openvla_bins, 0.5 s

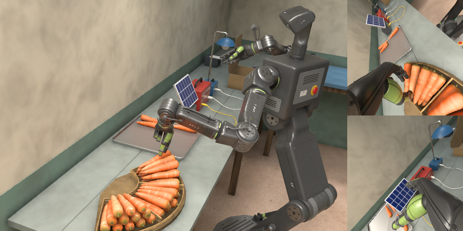R 273 -298 2024, -86 50 -11, -23 -19 95, 96, tips 15 -12 123, 21 106 124, 4 106 125, -13 107 122, -28 104 102. L -46 141 1552, -30 92 25, -16 21 -96, 33, tips 15 -23 124, 24 -71 125, 6 -71 125, -10 -41 63, -22 -40 58. Base. Camera 915, 9 -91 -41

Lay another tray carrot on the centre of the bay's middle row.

128 128 128 128 128 128 255 128 128 128 128 128 128 128 128 128 128 128 128 128 128 128 106 86 207 143 130 146 88 128 128 128 128 128 128 128 128 128 128 128 129 129 128 129 128 128 128
